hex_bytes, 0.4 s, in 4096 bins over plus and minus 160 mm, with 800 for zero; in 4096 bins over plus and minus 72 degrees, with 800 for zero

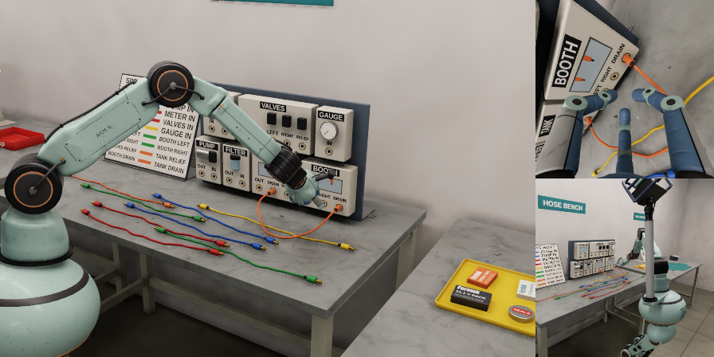R 139 637 1558, 38 64 67, -30 77 -56, 26, tips 0 -21 147, 18 10 146, -18 11 146. Base. Camera 748, 0 35 94, 100 -1 0

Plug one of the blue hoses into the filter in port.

2AC85C7FB7856E871AD0B800800800800800800800800800800800800
